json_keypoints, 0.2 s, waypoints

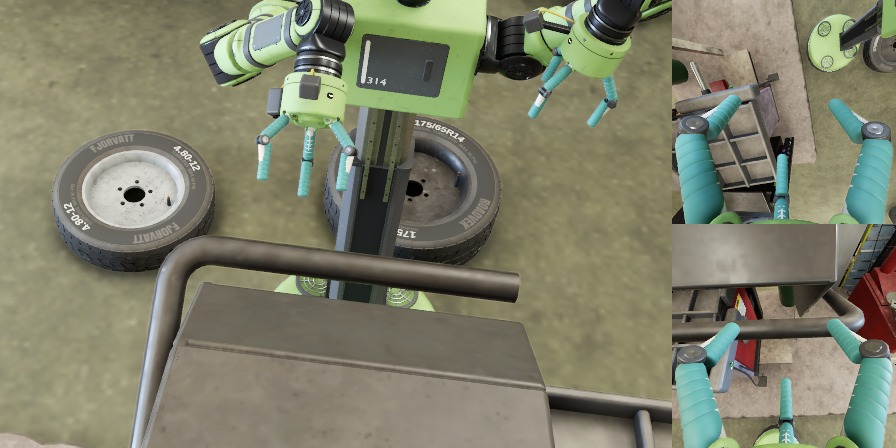R 661 -129 1617, 87 0 -50, 26 -86 44, 102. L 400 222 1572, 10 -23 -97, -97 -25 -5, 102. Camera 1470 -75 2590, -62 0 -79, -11 99 8
{"right": {"points": [557.5, -129.2, 1677.0, 645.9, -76.1, 1590.5, 677.1, -181.3, 1643.7]}, "left": {"points": [388.0, 248.7, 1688.2, 341.4, 206.4, 1569.2, 459.4, 236.9, 1574.7]}}

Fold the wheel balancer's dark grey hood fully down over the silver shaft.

{"right": {"points": [577.2, -129.4, 1663.9, 665.6, -76.2, 1577.4, 696.8, -181.5, 1630.6]}, "left": {"points": [388.0, 248.1, 1688.3, 341.4, 205.8, 1569.3, 459.4, 236.4, 1574.9]}}
